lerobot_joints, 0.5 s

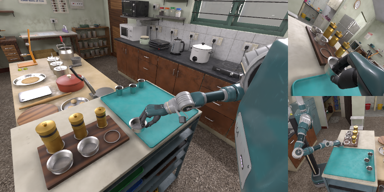R joints -35 55 -2 129 -157 23 -158, 384 -206 69, 34 16 -93, 85 37 37, 0, tips 16 39 124, 24 56 125, 7 54 126, -10 41 59, -21 40 54. Torso joints 834. Base. Camera 207 234 559, 33 -76 -56, -90 -43 5
{"j1.pos": -35.0, "j2.pos": 54.7, "j3.pos": -2.0, "j4.pos": 128.6, "j5.pos": -157.2, "j6.pos": 22.6, "j7.pos": -158.1, "grip.pos": 0, "thumb_x.pos": 15.5, "thumb_y.pos": 39.3, "thumb_z.pos": 124.5, "index_x.pos": 23.9, "index_y.pos": 55.9, "index_z.pos": 125.5, "middle_x.pos": 7.3, "middle_y.pos": 53.6, "middle_z.pos": 125.9, "ring_x.pos": -9.8, "ring_y.pos": 40.6, "ring_z.pos": 59.0, "little_x.pos": -21.3, "little_y.pos": 40.2, "little_z.pos": 54.0, "t1.pos": 834.2, "forward.pos": 0.0, "left.pos": 0.0, "turn_left.pos": 0.0}

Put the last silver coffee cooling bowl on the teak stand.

{"j1.pos": 1.2, "j2.pos": 56.3, "j3.pos": -29.3, "j4.pos": 120.5, "j5.pos": -146.6, "j6.pos": 28.6, "j7.pos": -162.7, "grip.pos": 0, "thumb_x.pos": 16.2, "thumb_y.pos": 50.5, "thumb_z.pos": 120.6, "index_x.pos": 22.8, "index_y.pos": 50.3, "index_z.pos": 123.6, "middle_x.pos": 6.3, "middle_y.pos": 46.8, "middle_z.pos": 122.7, "ring_x.pos": -9.7, "ring_y.pos": 42.4, "ring_z.pos": 56.3, "little_x.pos": -21.6, "little_y.pos": 42.0, "little_z.pos": 50.3, "t1.pos": 832.2, "forward.pos": 0.0, "left.pos": 0.1, "turn_left.pos": 0.0}
